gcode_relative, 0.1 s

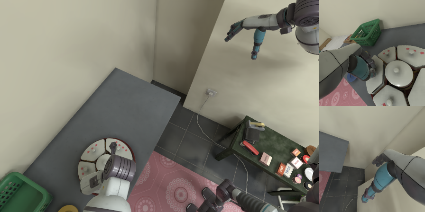R 597 -327 408, 0 0 -100, 100 0 0, 119, tips 21 -14 152, 30 130 154, 6 130 155. L 570 474 89, 0 0 -100, -28 -96 0, 6, tips 22 -44 154, 34 -72 155, 9 -71 155. Base. Camera 396 352 898, 34 -35 -87, -64 -77 7

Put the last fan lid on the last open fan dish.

T2 G91 G1 X0.0 Y-0.6 Z-3.6 A0.0 B0.0 C0.0 S0.0
